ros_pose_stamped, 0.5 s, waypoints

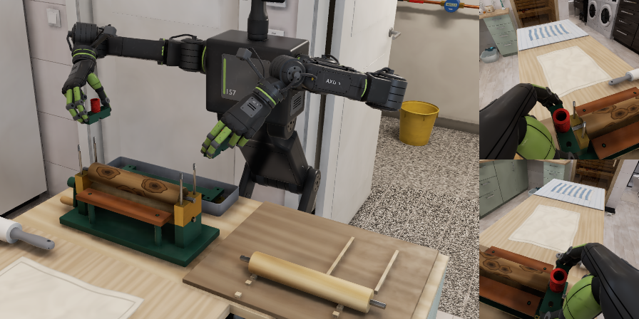R 551 -204 1126, 2 50 -87, 100 -3 1, 74, tips 14 4 124, 23 92 126, 6 93 125, -10 43 56, -22 42 51. L 577 164 1129, -1 -50 -86, -100 3 -1, 74, tips 15 -3 125, 24 -92 126, 6 -92 125, -10 -42 56, -22 -41 51. Base. Camera 1625 722 1648, -82 -39 -42, -45 90 3
right_pose: {position: {x: 0.5511, y: -0.2036, z: 1.1264}, orientation: {x: -0.693, y: -0.673, z: -0.189, w: 0.176}}
right_gripper: {position: 0.0740}
right_thumb: {thumb_x: 0.0143, thumb_y: 0.0035, thumb_z: 0.1245}
right_index: {index_x: 0.0233, index_y: 0.0924, index_z: 0.1255}
right_middle: {middle_x: 0.0059, middle_y: 0.0926, middle_z: 0.1250}
right_ring: {ring_x: -0.0101, ring_y: 0.0432, ring_z: 0.0557}
right_little: {little_x: -0.0219, little_y: 0.0416, little_z: 0.0507}
left_pose: {position: {x: 0.5765, y: 0.1642, z: 1.1285}, orientation: {x: 0.671, y: -0.694, z: 0.184, w: 0.184}}
left_gripper: {position: 0.0739}
left_thumb: {thumb_x: 0.0149, thumb_y: -0.0032, thumb_z: 0.1245}
left_index: {index_x: 0.0236, index_y: -0.0921, index_z: 0.1255}
left_middle: {middle_x: 0.0061, middle_y: -0.0922, middle_z: 0.1251}
left_ring: {ring_x: -0.0103, ring_y: -0.0419, ring_z: 0.0561}
left_little: {little_x: -0.0217, little_y: -0.0413, little_z: 0.0509}
base: {forward: 0.0000, left: 0.0000, turn_left: 0.000}

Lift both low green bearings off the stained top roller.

right_pose: {position: {x: 0.4783, y: -0.2219, z: 1.1212}, orientation: {x: -0.688, y: -0.678, z: -0.187, w: 0.180}}
right_gripper: {position: 0.0594}
right_thumb: {thumb_x: 0.0168, thumb_y: 0.0362, thumb_z: 0.1214}
right_index: {index_x: 0.0225, index_y: 0.0755, index_z: 0.1256}
right_middle: {middle_x: 0.0055, middle_y: 0.0760, middle_z: 0.1231}
right_ring: {ring_x: -0.0103, ring_y: 0.0435, ring_z: 0.0555}
right_little: {little_x: -0.0214, little_y: 0.0416, little_z: 0.0507}
left_pose: {position: {x: 0.5270, y: 0.2224, z: 1.0659}, orientation: {x: 0.673, y: -0.692, z: 0.184, w: 0.184}}
left_gripper: {position: 0.0599}
left_thumb: {thumb_x: 0.0169, thumb_y: -0.0376, thumb_z: 0.1203}
left_index: {index_x: 0.0226, index_y: -0.0735, index_z: 0.1254}
left_middle: {middle_x: 0.0056, middle_y: -0.0746, middle_z: 0.1230}
left_ring: {ring_x: -0.0105, ring_y: -0.0421, ring_z: 0.0560}
left_little: {little_x: -0.0213, little_y: -0.0413, little_z: 0.0508}
base: {forward: 0.0000, left: 0.0000, turn_left: 0.001}
